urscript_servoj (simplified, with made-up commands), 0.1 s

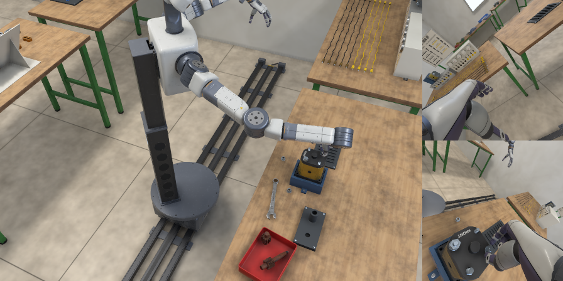R joints 65 63 -49 37 106 -98 -99, 515 -591 180, 0 1 -100, 31 95 1, 8, tips 15 31 125, 15 66 125, 7 43 74, -10 40 66, -21 39 60. L joints 60 53 -41 65 87 -75 -40, 645 425 217, 0 0 -100, -76 65 0, 96, tips 15 10 123, 21 -103 125, 4 -104 126, -13 -104 122, -29 -103 103. Torso joints 815. Base. Camera -216 -1457 1372, 19 66 -73, 95 -30 -3
right: servoj([1.1288, 1.0918, -0.8605, 0.6415, 1.8473, -1.7183, -1.7305])
right: rq_move(233)
right: set_thumb([0.015, 0.031, 0.125])
right: set_index([0.015, 0.066, 0.125])
right: set_middle([0.007, 0.043, 0.074])
right: set_ring([-0.010, 0.040, 0.066])
right: set_little([-0.021, 0.039, 0.060])
left: servoj([1.0529, 0.9336, -0.7076, 1.1379, 1.5145, -1.3087, -0.7017])
left: rq_move(0)
left: set_thumb([0.015, 0.010, 0.123])
left: set_index([0.021, -0.103, 0.125])
left: set_middle([0.004, -0.104, 0.126])
left: set_ring([-0.013, -0.104, 0.122])
left: set_little([-0.029, -0.103, 0.103])
set_torso([0.815])
set_base([0.000, 0.000, 0.0000])

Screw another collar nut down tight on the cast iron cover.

right: servoj([1.0606, 1.1463, -0.8326, 0.7476, 1.8826, -1.6251, -1.5956])
right: rq_move(255)
right: set_thumb([0.016, 0.044, 0.121])
right: set_index([0.017, 0.054, 0.122])
right: set_middle([0.007, 0.043, 0.071])
right: set_ring([-0.010, 0.040, 0.063])
right: set_little([-0.021, 0.039, 0.057])
left: servoj([1.0517, 0.9350, -0.7067, 1.1396, 1.5159, -1.3083, -0.7015])
left: set_middle([0.004, -0.105, 0.126])
left: set_little([-0.028, -0.103, 0.103])
set_base([0.000, 0.000, 0.0005])
